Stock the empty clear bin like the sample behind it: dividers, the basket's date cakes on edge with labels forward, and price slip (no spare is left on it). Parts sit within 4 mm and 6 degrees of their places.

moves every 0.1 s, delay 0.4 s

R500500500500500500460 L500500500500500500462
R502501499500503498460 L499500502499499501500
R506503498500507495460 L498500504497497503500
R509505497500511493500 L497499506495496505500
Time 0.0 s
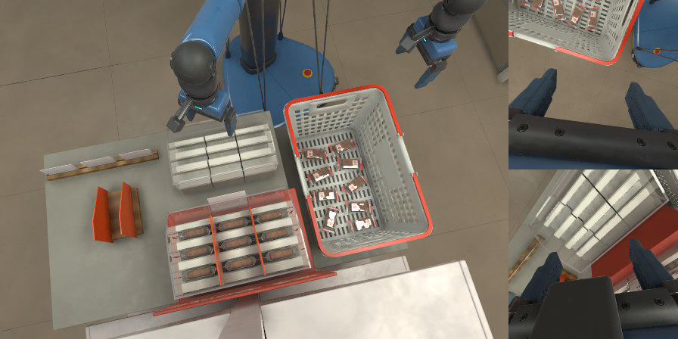C574 R474692334503600493592495462094e487658412 L596692371497600494467504594094e583650451

R511506496500514492460 L497499509494495507500
R512506495501515491461 L497499510494494507500
R512506495501516490500 L496500510493493507500
R512506494500516490500 L496500510493493508500
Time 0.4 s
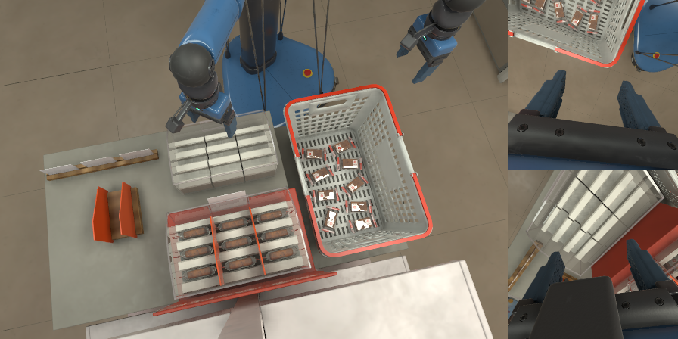C574 R476693333507600493589491455080e487658412 L595692372494599491464506593064e583651453

R512506494500515490500 L496499509493493508500
R512506494501515490500 L496498509493493507500
R512506494501516491500 L495499510493494507500
R512505494501516491500 L496499510493494508500
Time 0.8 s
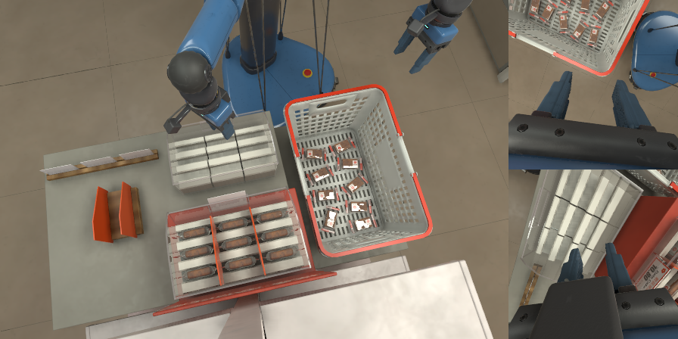C574 R481696331519598491574480435034e487658411 L593691376485597480454511588056e583654462

R512505495501515490500 L497498510493493508500
R511505494500515490500 L496498510494493507500
R511506494500515491500 L496498511494493507500
R511505494501515491500 L496498511493493508500
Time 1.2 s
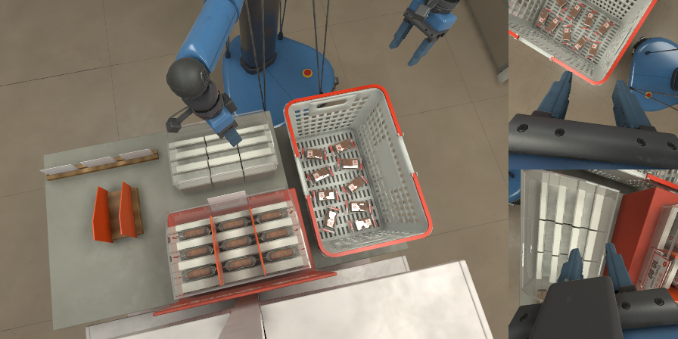C574 R486699328531594487552472420034e487658412 L591691380477592468444515582056e581657472

R511504493501516490500 L496498510493493508500
R511505493501516490500 L497498510493493507500
R511505494501515491500 L497498511494493507500
R510505494501515491500 L496497511494493508500
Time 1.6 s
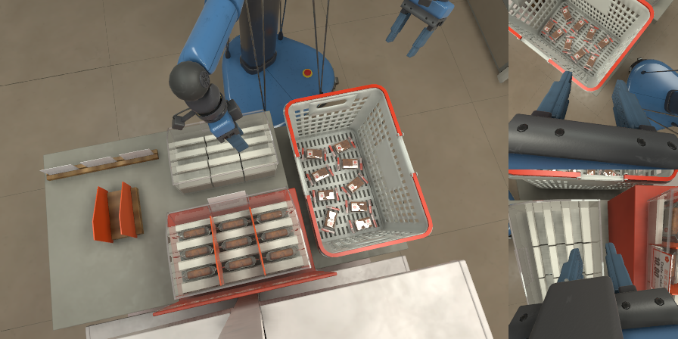C574 R492702325541589479525467409034e487658414 L589690386470584454433516572056e578659485

R510505493501515491500 L496497511493493508500
R510505493501515490500 L497497511493493507500
R510504494501516490500 L497497511494493507500
R510504494501516491500 L497497511494493507500
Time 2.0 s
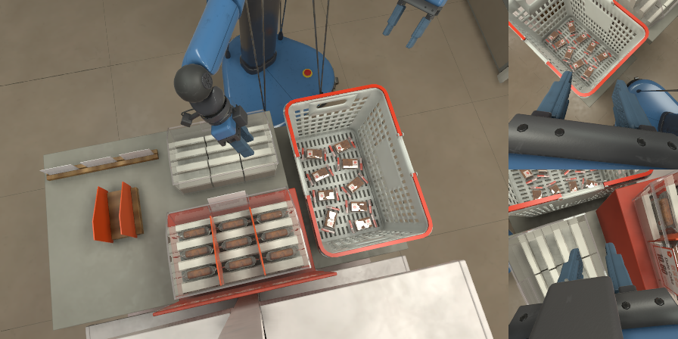C574 R497704322548583470497467406034e488658417 L588689390467575443423514563056e573658495

R510504493501515491500 L496498511494493507500
R509505493502515490500 L497498509494494506500
R509505493502515490500 L498497508495495505500
R509504493501516491500 L498497507496495505500
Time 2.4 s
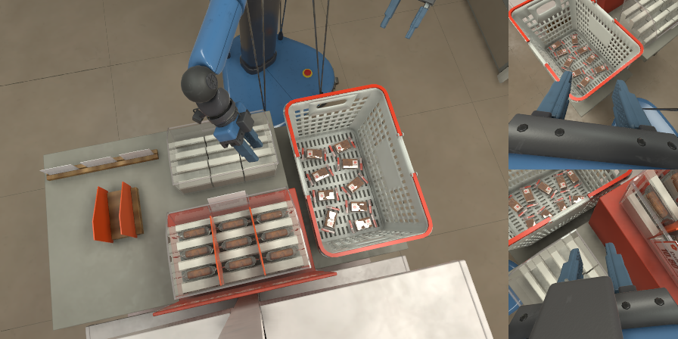C574 R501706319551577461473471408034e489659420 L587688394466566433416511554056e569657502

R509504493501516491500 L498498506497496504500
R509504494501515490500 L499499504498497503500
R508504494501515490500
R507505494501515491500
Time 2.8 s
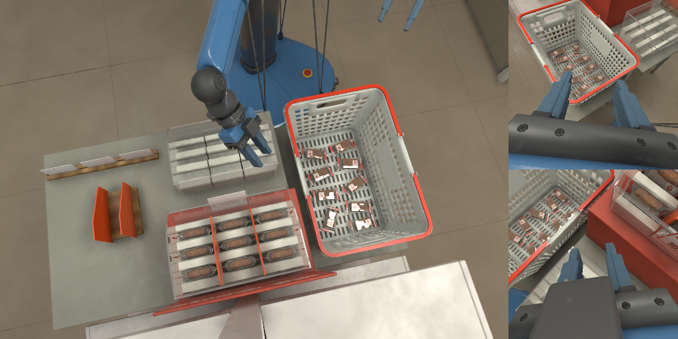C574 R505708316551571451449479417034e489659423 L585686399467557425411508545056e563655510

R507505494501514491500
R506503495501512492500
R504503496501509494500
R503502498500506496500
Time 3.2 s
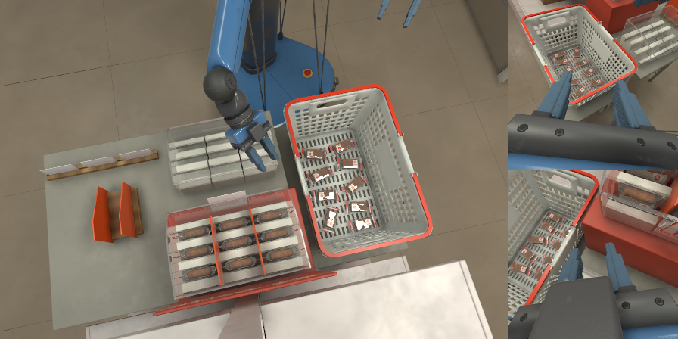C574 R509711313547564439426491434034e490659427 L585686400468554422409506541056e561654513

hold
hold
hold
B500497498
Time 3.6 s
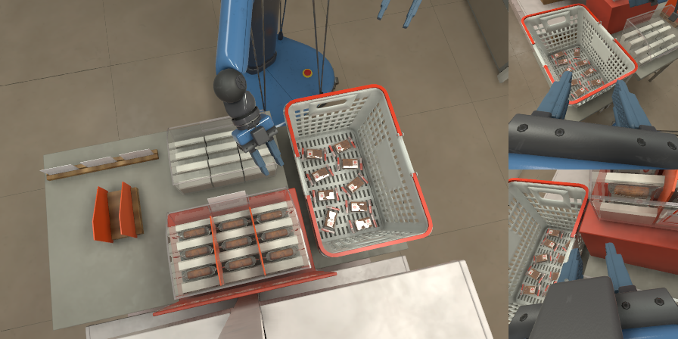C574 R511712311544560434417500444034e490659428 L585686400468554422409506542056e561654513

B499491492
B497482484
B495473476
R496501498 B494466469
B494460464
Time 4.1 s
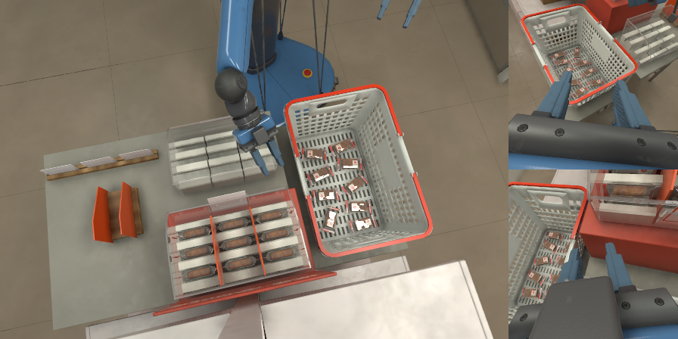C574 R510712311543560433416500446034e488659428 L584686399467554422409506542056e560654511

B493456460
L499500500 B492454458
B491453458
B492454459
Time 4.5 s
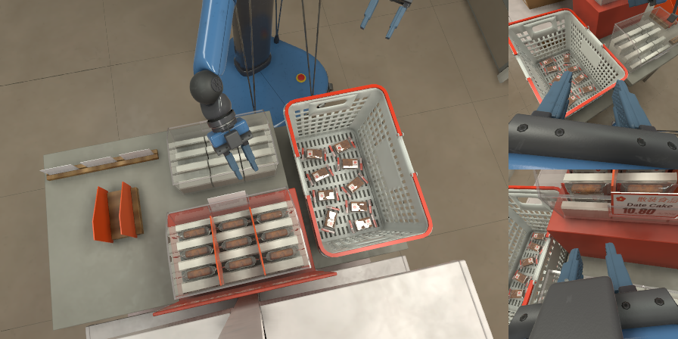C574 R491712307539560430413500451034e477659425 L570686391462554425412506548056e553654504

B492457460
B493462464
B495468470
B496475477
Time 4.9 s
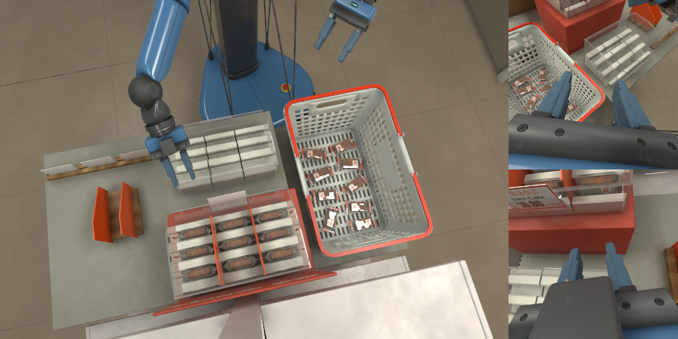C574 R446712303529560425407500464034e446659422 L536686374452554431420506560056e534654488

B497482484
B499491492
hold
hold
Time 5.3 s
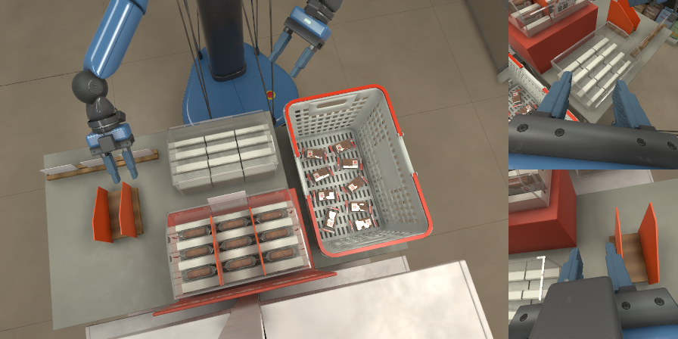C574 R416712304522560423404500473034e432659422 L512686366446554436426506567056e525654481

hold
hold
hold
R498502499 B500500500
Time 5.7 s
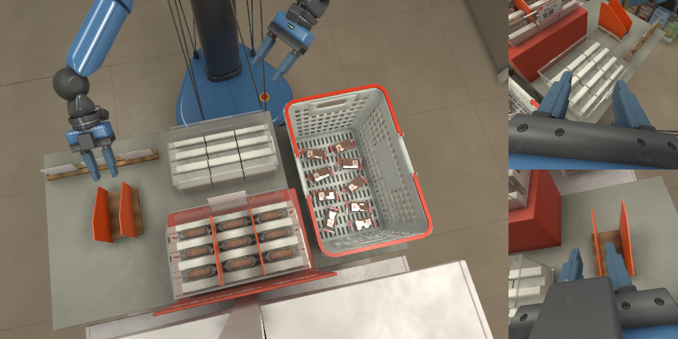C574 R407712305519560422403500476034e426659423 L505686364444554437428506569056e521654479

R499511494
R501521488500501500500
R502530484
R502534481501502500500
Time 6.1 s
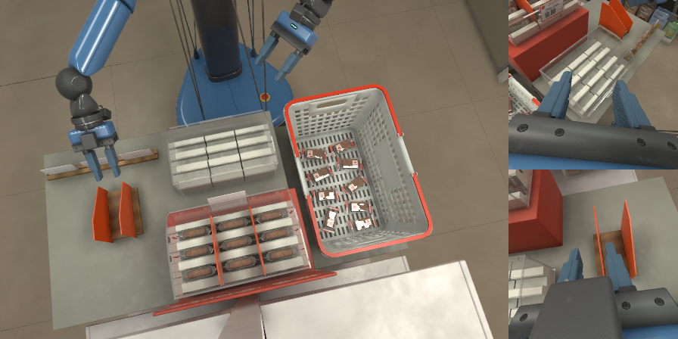C574 R408712305519560422403500476034e426659423 L506686364444554437428506569056e521654479

R501533478
R502529478
R502522480
R503516483
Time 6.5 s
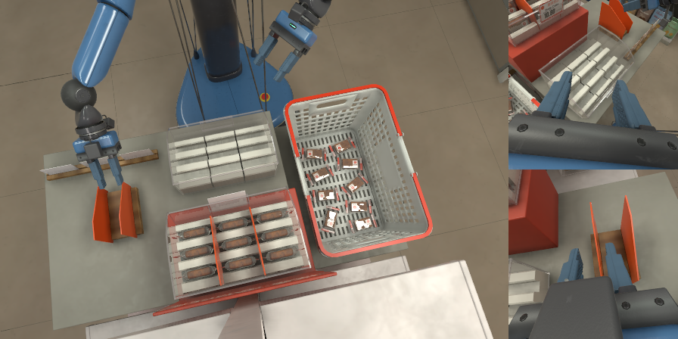C574 R408723299518560422403500477034e422658413 L506686364444554437428506569056e521654479

R503511486
R503508489
R502504494
hold
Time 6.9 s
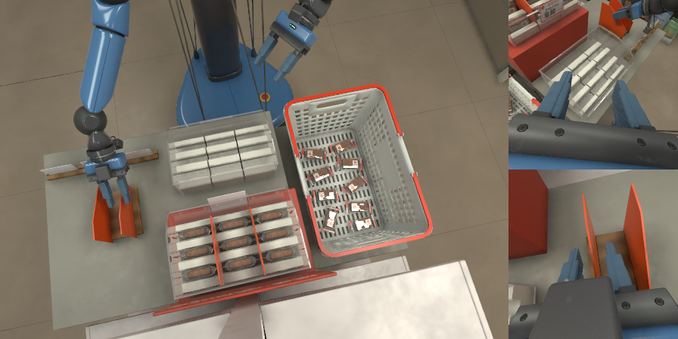C574 R409734290517560422402500479034e418656399 L506686364444554437428506569056e521654479

hold
R500500501500500499466
hold
hold
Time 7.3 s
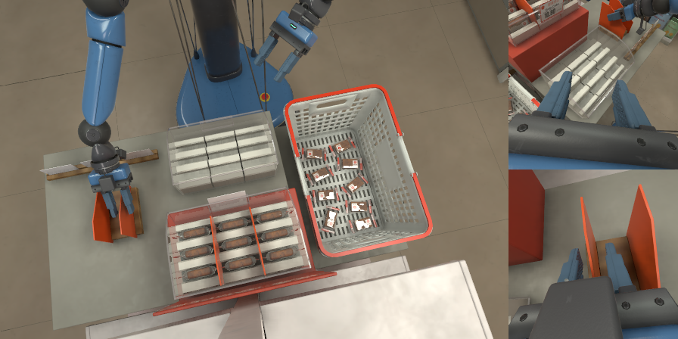C574 R410737286517560422402500479034e417655394 L506686364444554437428506569056e521654479

hold
hold
hold
hold
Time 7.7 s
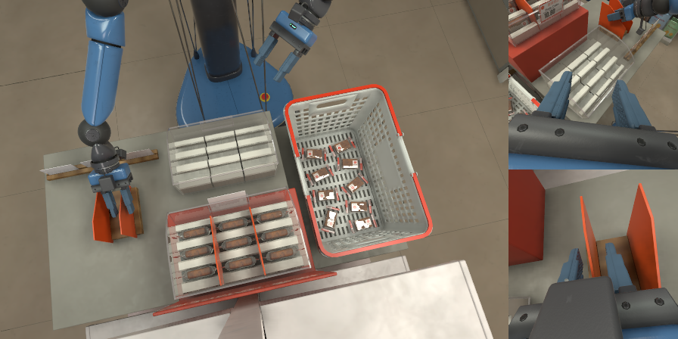C574 R410737286518560422402501479034e417655394 L506686364444554437428506569056e521654479

hold
R500499500
R500494500
R500486500
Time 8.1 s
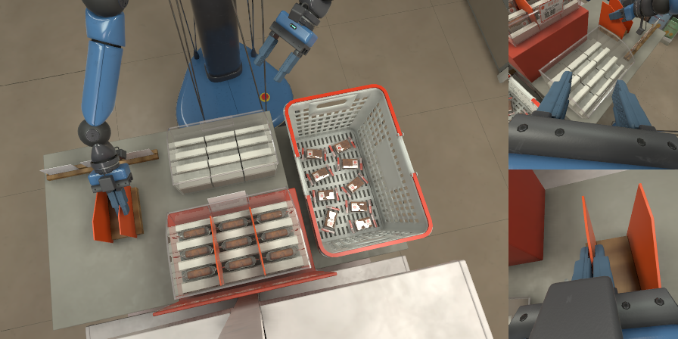C574 R410737286518560422402501479007e417655394 L506686364444554437428506569056e521654479

R499477500
R501470501
R508464508499501500500
R516460516498502501500
R524463523497502501500
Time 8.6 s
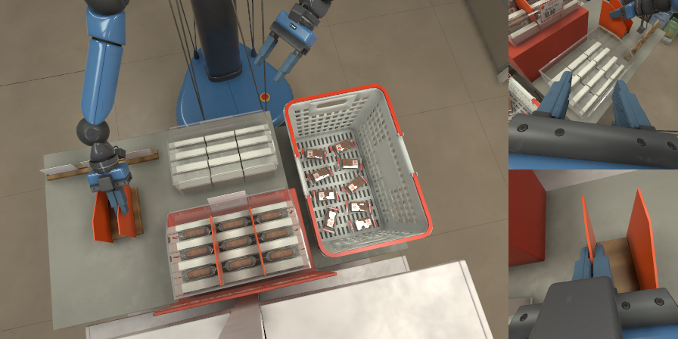C574 R410733286518560422402501479007e418656398 L506686364444554437428506569056e521654479

R530468527496501500500
R534472529496501500500
R537474528496501500500
R538477528496501500500
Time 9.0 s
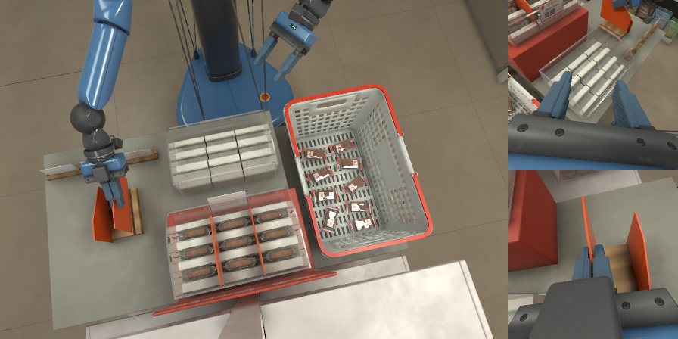C574 R414717291515560421402500481007e423658414 L506686364444554437428506569056e521654479

R539480528496501500500
R540483529496500500500
R541486529496499499500
R541490529495499498500
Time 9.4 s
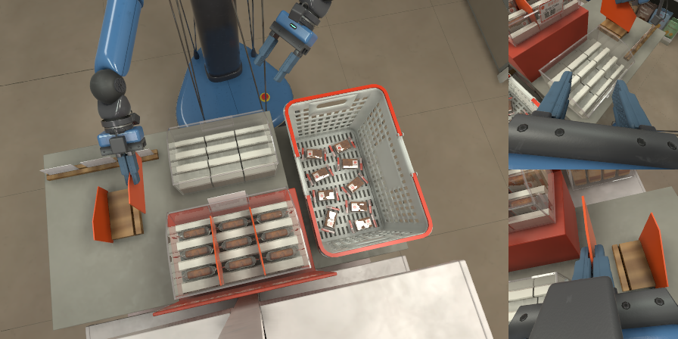C574 R427707302513556418402498483007e425658428 L506686364444554437428506569056e521654479

R542495530495498498500
R541500529494497498500
R540505528493497498500
R539511525492498497500
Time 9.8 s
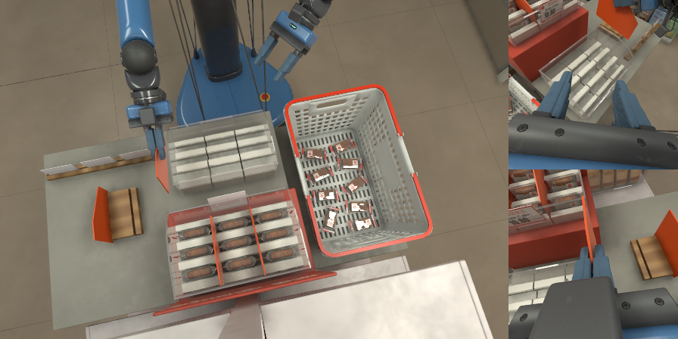C574 R447698317513550415401497483007e416655443 L506686364444554437428506569056e521654479

R539514522491498496500
R539518519489498496500
R539522517487499496500
R533527513488500497500
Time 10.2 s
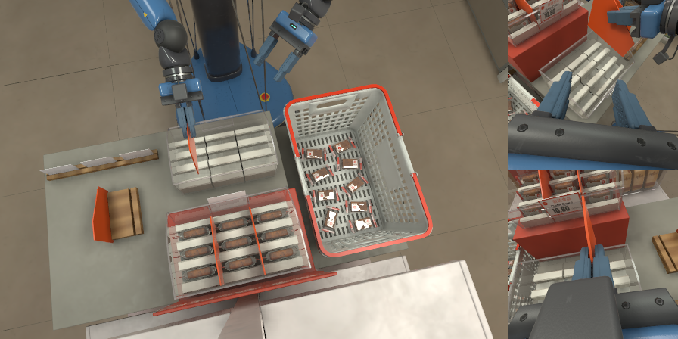C574 R465699330517541411402498480007e405654441 L506686364444554437428506569056e521654479

R524531508491500498500
R513530504
R504526502499500499500
R499516501
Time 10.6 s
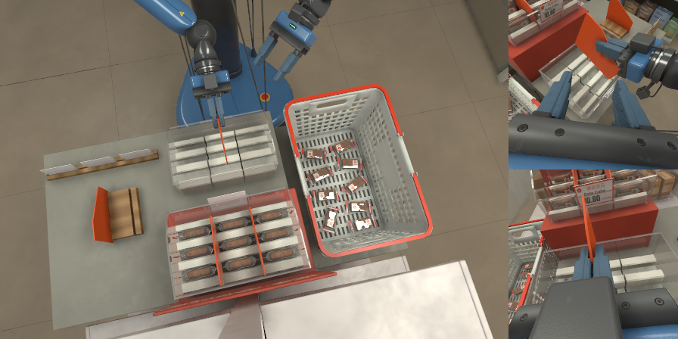C574 R481708338521524405402500479007e409657427 L506686364444554437428506569056e521654479

R499506500
R499501500
hold
hold
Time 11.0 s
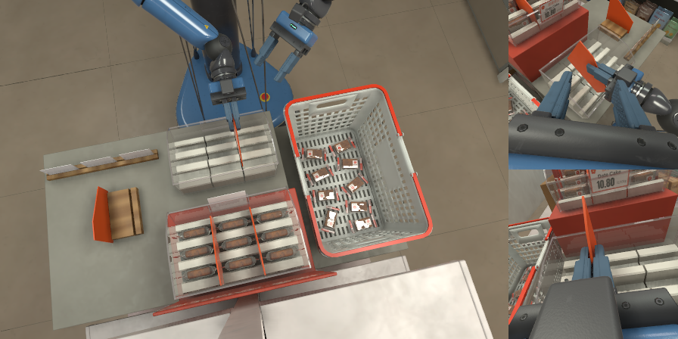C574 R486720340521517404402500479007e419658421 L506686364444554437428506569056e521654479

R500501500
R499504500
R499505500
R499505500
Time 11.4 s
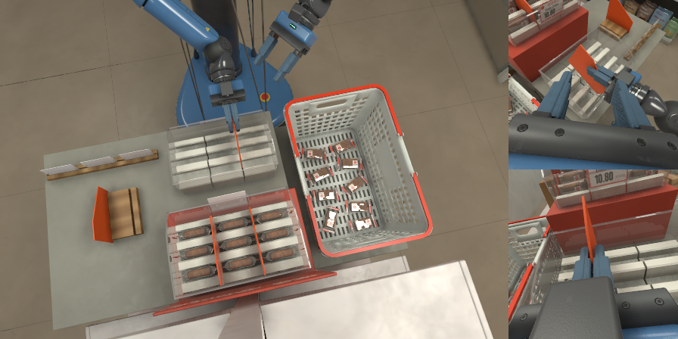C574 R486721340521517404402500479007e419658421 L506686364444554437428506569056e521654479

R499505500
R500503500
R500500500
hold
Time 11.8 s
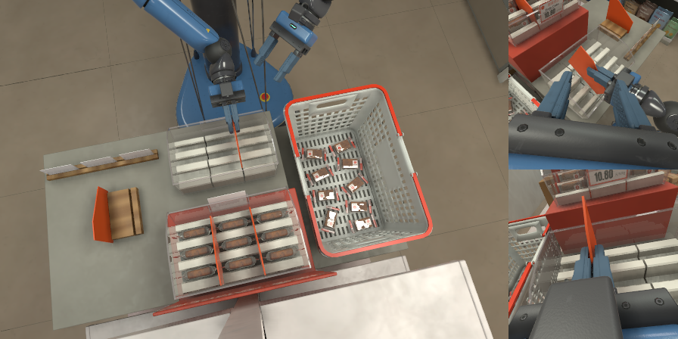C574 R486722340521517404402500479007e420658421 L506686364444554437428506569056e521654479

R499500499
hold
hold
hold
